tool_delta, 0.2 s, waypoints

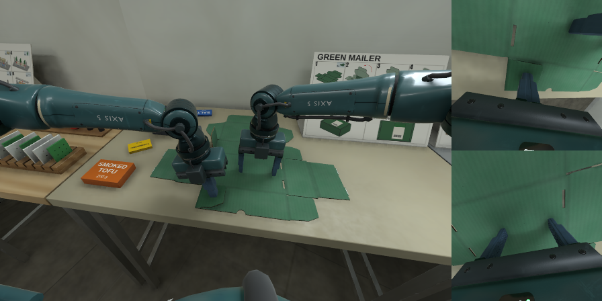R 93 367 377, 0 100 0, 99 0 -15, 85. L -33 361 291, 24 97 -3, 96 -25 -15, 0. Base. Head 9 38. Camera 382, 0 62 79, 100 0 0

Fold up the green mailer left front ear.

R500499501500499500500 L501498490502500500501 B500500500
